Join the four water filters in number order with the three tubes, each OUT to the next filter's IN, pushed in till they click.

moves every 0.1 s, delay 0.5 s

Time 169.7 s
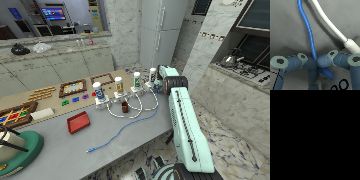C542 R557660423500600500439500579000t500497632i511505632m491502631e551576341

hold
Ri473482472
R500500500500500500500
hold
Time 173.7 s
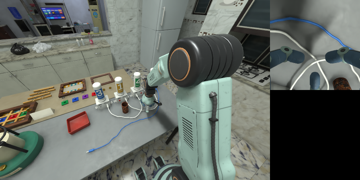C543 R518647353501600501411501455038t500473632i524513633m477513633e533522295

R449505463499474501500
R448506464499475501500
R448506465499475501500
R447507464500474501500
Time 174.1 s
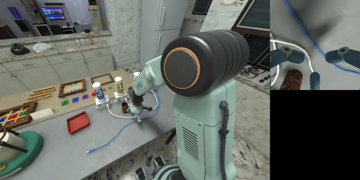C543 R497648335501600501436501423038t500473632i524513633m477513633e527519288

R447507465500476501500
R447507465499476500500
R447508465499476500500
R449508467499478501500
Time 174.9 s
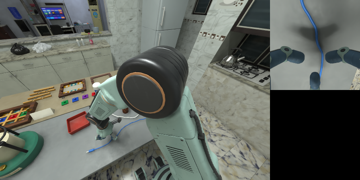C543 R455653305501600501503501400038t500473632i524513633m477513633e508524283

R483503489499494501500
R491502495499497501500
hold
hold
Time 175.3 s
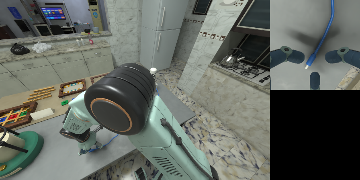C543 R433655291501600501533501406038t500473632i524513633m477513633e493532278

R500499500500500500500
hold
hold
R504505501
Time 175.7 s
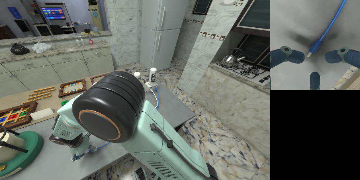C543 R429656288500600500539500408038t500473632i524513633m477513633e490534277

R509511502500499500500t500502499i496498498m503498498
R512517503500498500500t500503500i498499500m502499500
R512521503500498500500t500502500i497499499m503499499
R509520502t500501501i500500501m500500501
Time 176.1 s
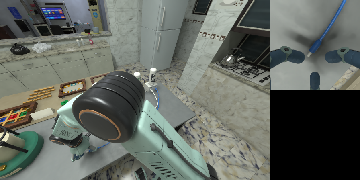C543 R429656288500600500539500408038t500473632i524513633m477513633e490534277

R504516501t500501500i498498499m502499499
R502512500t500499500i500500501m499500500
R501508500t500505500i496498500m504498500
R501505500m503498501
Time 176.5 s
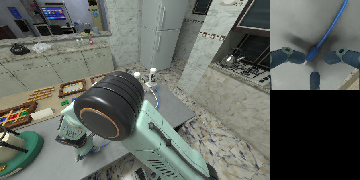C543 R433661289500600500540500409034t500475632i521512632m478512632e490535278

R501504500i496498500
Rt500503500i496498500m504498500
R500503500t500503501i496498501m504498501
Ri496498501
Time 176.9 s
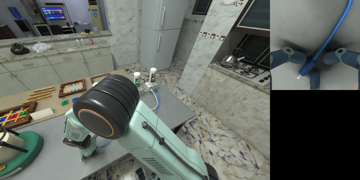C543 R434668289500600500541500409032t500475632i520512632m479512632e487538279

R500504500t500503501i496498501m503498501
Rt500498500i496497500m499500500
Ri496497500
Ri496497500
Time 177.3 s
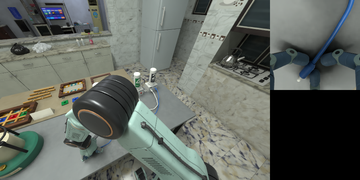C543 R434669289500600500541500409021t500481632i516509632m484509632e487538280

hold
Ri497498501
R500503500i497498501
Ri497498501
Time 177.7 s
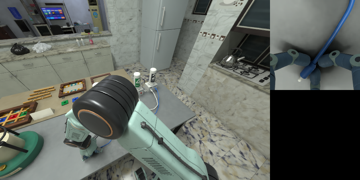C543 R434669289500600500541500409016t500482632i511507632m485509632e486538280

Ri497498501
Ri497498501
Ri497498501
Ri497498501
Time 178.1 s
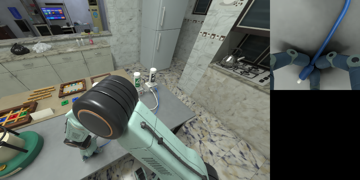C543 R434669289500600500541500409013t500481631i507504631m485508631e486538280

Ri497498501
Rt500501500i499500499m501500500
R499500501t500509496i491495492m510495494
R500495502t500517490i482490480m520489484
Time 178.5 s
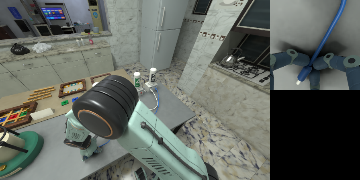C543 R434669289500600500541500409011t500481631i504502631m485508631e486538280

R501488506500503500500t500522484i475485469m525486475
R502483512500508500500t500519487i477486474m520488482
R503482520500514500500t500515491i480488481m516490487
R505483528500521500500t500512493i483490486m512493490
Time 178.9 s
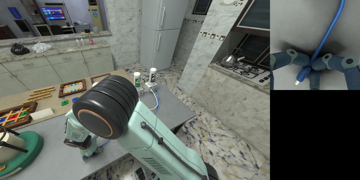C543 R434669289500600500541500409009t500481631i502501631m485508631e486538280

R506486534500525500500t500510495i485491489m509494493
R507488538500527500500t500511494i485490488m510493492
R507490540501529500500
R506491541501530499500t500512493
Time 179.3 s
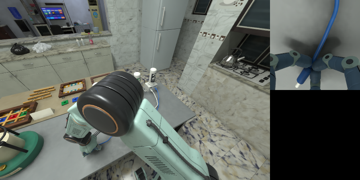C543 R435662294500600500530500404002t500485631i502502631m492506630e491535281

R506494541500531499500
R505496542500531500500t500513492i483489485m512492490
R501500541501530500500t500515490i480488481m515490486
R497504540501529500500t500513491i483489484m512492489
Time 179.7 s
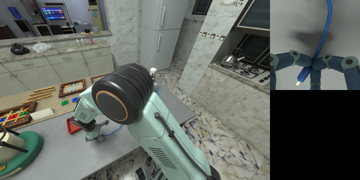C543 R438657310500600500489500401003t500485632i502502632m492506631e495534286

R492508538501527500500t500512492i484490486m511493490
R489509535501524500500
R489509531500520500500
R490508526500515500500
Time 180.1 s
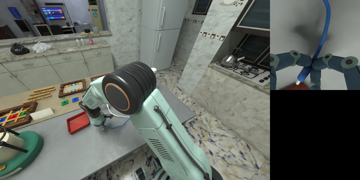C543 R440655326500600500450500413003t500485633i502502633m492506631e497536292

R492506518501508500500
R494505512
R496502507
R499501502
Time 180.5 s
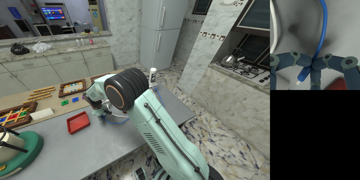C543 R437658343500600500421500439003t500485633i502502633m492506631e494545300

hold
hold
hold
hold
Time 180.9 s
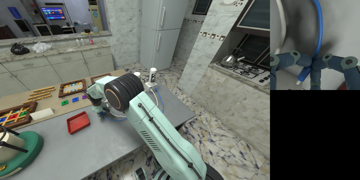C543 R433660350501600500415501448003t500485633i502502633m492506631e491553305

hold
R497498505500501500500
R495497510500502500500
R496499511500502500500
R497500508
R497500506
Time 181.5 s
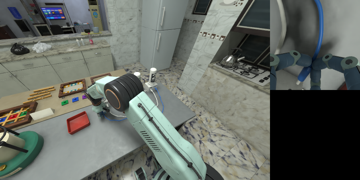C543 R433660350500600500415501448003t500485633i502502633m492506631e491553304

R497500505
R498500505
R498500504500499500500
R497500502500494500500
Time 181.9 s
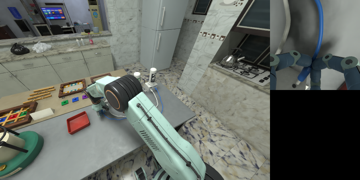C543 R432660353500600500414501449003t500485633i502502633m492506631e490555306

R497500501500489500500
R496500501500486500500t500513491i482489484m512492489
R496500501500486501500t500516489i480487480m515490485
R495500503500490501500t500518487i477486476m518489482
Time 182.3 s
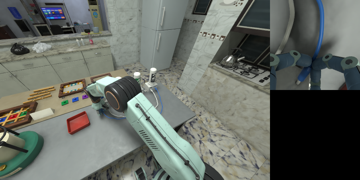C543 R431660356500600500414501450003t500485633i502502633m492506631e489557307

R495500507t500520485i475485472m520488479
R495500509t500522483i474484469m522486476
R495500508t500523480i472483464m524485472
R494499510t500523481
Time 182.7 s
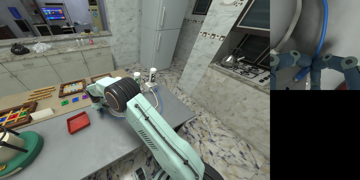C543 R430660356501600500421501438003t500485633i502502633m492506631e488558307

R494499512
R493499513i472482465m524485471
R491499515t500523481
R491500513
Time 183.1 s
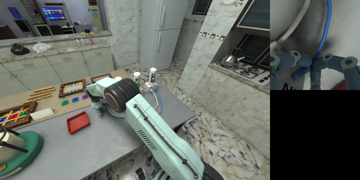C543 R428660358500600500427500432002t500486632i502503633m492506631e488561308

R490499513
hold
R491499511
R494499506
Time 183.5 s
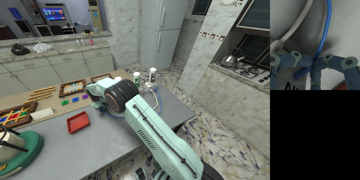C542 R428660360500600500426500432001t500487632i502503633m492506632e487562310

R497500500
R498500496
R499499495
R499500496
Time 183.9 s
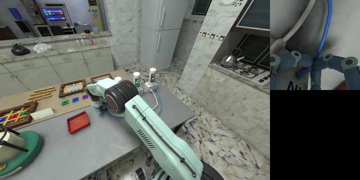C542 R427660361500600500426500432002t500487632i502503633m492506632e486563310

R499500497
hold
hold
R500500500500500500500
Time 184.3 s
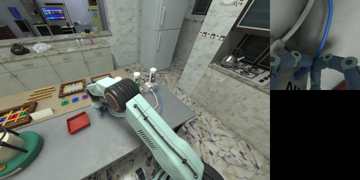C543 R428660359499600501426500432001t500487632i502503633m492505632e488560308

hold
hold
hold
R500500500500500500500
hold
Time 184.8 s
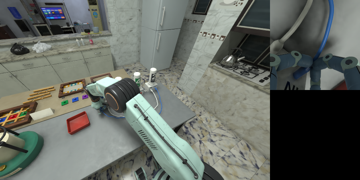C543 R429660358499600500427500432001t500487632i502503633m492505632e488560308

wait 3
R499500498500503500500t500519484i476485471m521487476
R499500496500506499500t500506493i493494488m507495490
R499500496500507499500t500491499i514507498m490505499
R500500497500507500500t500487501i521511500m484508501
R501499497500508500500t500486503i525512502m486508503
R501499499500508500500t500492501i514507502
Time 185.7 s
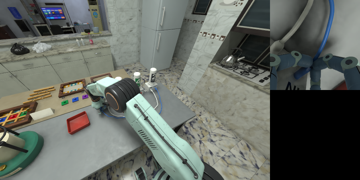C543 R429660358499600500426500432001t500487632i502503633m492505632e488560308

R500500500500507500500t500498500i505502501
R500498499500506500500t500494501i507504505m491505505
R502490495t500491506i508505507m490506507
R505482492t500491507
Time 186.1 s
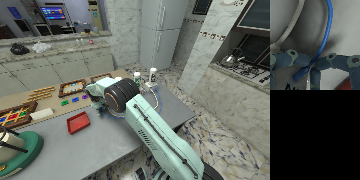C543 R429660357500600500419500441025t500477632i515510631m482510631e488559307

R510474489
R515469484
R522464480
R529461477
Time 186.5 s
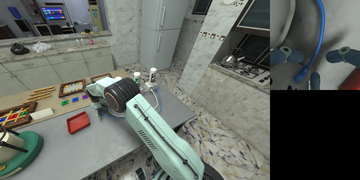C543 R429659357500600500414500449042t500471633i526515634m475514634e488559307

R533463476
R534466477
R529472480
R524477484
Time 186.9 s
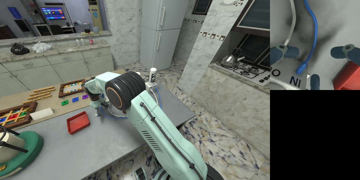C543 R433649352500600501414500450059t500462640i532519639m467519639e493548303

R518483488
R512489492
R506495496
R502498499
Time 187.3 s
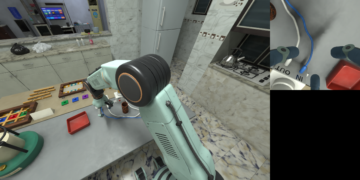C543 R446633342499600501414500450059t500462640i532519639m467519639e506531293

hold
hold
hold
hold
